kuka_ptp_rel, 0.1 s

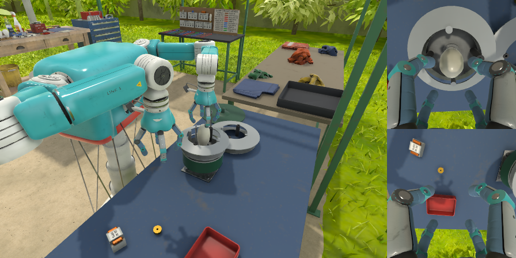R joints 84 75 -61 116 105 -98 26, 401 -287 312, 1 -1 -100, 83 56 0, 69, tips 0 -41 123, 41 0 123, 0 41 123, -41 0 123. L joints 93 25 -69 85 -86 95 -163, 443 7 253, -1 0 -100, -48 88 0, 67, tips 0 40 123, 40 0 123, 0 -41 123, -41 0 123. Torso joints 441. Base. Camera 629 -704 679, -26 80 -54, 95 31 1

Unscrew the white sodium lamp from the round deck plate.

R: PTP_REL {A1 0.03, A2 -0.05, A3 -0.01, A4 -0.02, A5 -0.01, A6 -0.02, A7 0.03}
R: GRIP(69.5)
L: PTP_REL {A1 -1.13, A2 -0.20, A3 -0.62, A4 -0.01, A5 -0.92, A6 -1.01, A7 -0.76}
L: GRIP(68.0)
